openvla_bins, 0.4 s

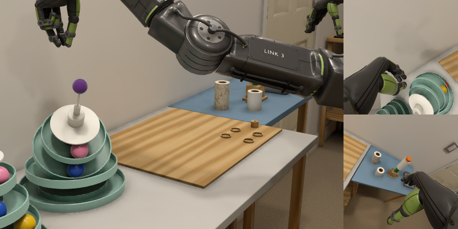R 492 -270 1671, 0 95 30, -64 -23 73, 96, tips 15 -12 123, 21 106 124, 4 106 125, -13 107 122, -28 104 102. L -235 -162 1123, 1 95 31, 85 16 -51, 4, tips 15 -37 125, 24 -56 126, 6 -57 126, -10 -40 66, -22 -39 59. Base. Camera 543, 1 -95 -30

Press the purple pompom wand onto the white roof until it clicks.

128 128 128 128 128 128 255 128 128 128 128 128 128 128 128 128 128 128 128 128 128 128 132 129 119 140 126 133 89 128 143 128 128 113 128 128 113 128 128 128 128 128 128 128 128 128 128
